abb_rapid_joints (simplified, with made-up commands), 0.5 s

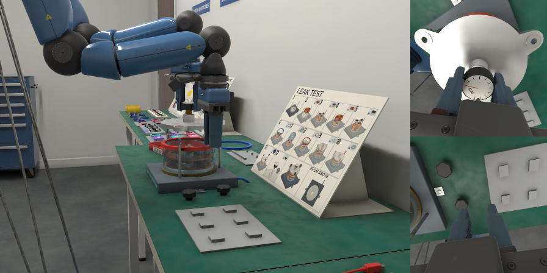R joints 11 11 90 0 -101 -9, 495 -299 157, 0 0 -100, -4 -100 0, 27. L joints -35 26 77 0 -104 82, 502 -75 214, 0 0 -100, 74 -67 0, 40. Torso joints 842. Base. Camera 174 -1214 342, 31 93 -18, 95 -31 1
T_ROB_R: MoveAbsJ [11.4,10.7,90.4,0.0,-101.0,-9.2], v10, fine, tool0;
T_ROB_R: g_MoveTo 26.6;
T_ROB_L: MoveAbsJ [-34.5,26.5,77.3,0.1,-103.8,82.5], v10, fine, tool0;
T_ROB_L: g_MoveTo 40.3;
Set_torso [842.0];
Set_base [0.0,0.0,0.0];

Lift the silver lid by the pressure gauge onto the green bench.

T_ROB_R: MoveAbsJ [11.4,10.6,90.6,0.0,-101.1,-9.2], v10, fine, tool0;
T_ROB_L: MoveAbsJ [-30.7,19.4,88.7,0.1,-108.0,77.3], v150, fine, tool0;
T_ROB_L: g_MoveTo 30.5;
Set_base [0.1,0.2,0.0];
